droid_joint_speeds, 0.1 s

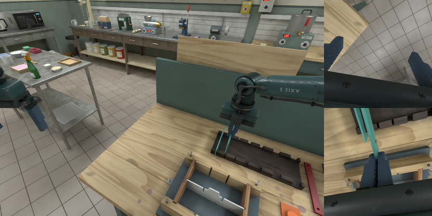R joints 101 39 -118 79 -77 72 65, 542 -263 165, 0 0 -100, -50 -87 1, 3. L joints 133 68 -125 104 -74 92 -149, 421 371 316, 1 0 -100, 0 100 0, 110. Torso joints 510. Base. Head 0 36. Camera 117 0 593, 81 0 -59, 0 -100 0

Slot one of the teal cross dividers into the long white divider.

[0.18, 0.15, -0.05, 1.12, -0.27, -0.10, 0.97, 1.00, 0.00, 0.00, 0.00, 0.00, 0.00, 0.00, 0.00, 0.00, 0.000, 0.000, 0.000, 0.00, 0.00, 0.00]
